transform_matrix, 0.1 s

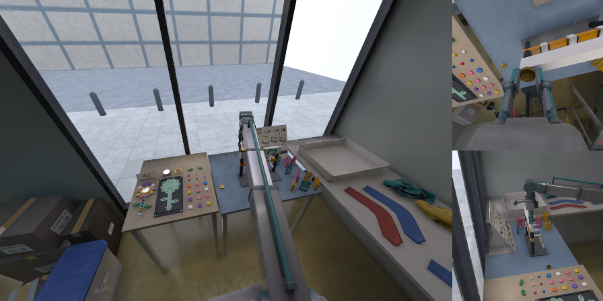R 815 -138 230, 0 0 -100, -25 -97 0, 28. Base. Camera 40 151 823, 78 -17 -60, -22 -98 0
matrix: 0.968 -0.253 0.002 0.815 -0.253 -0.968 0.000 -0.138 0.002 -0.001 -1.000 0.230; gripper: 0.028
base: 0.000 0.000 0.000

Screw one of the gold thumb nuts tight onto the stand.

matrix: 0.593 -0.805 0.002 0.815 -0.805 -0.593 -0.002 -0.138 0.002 -0.001 -1.000 0.230; gripper: 0.000
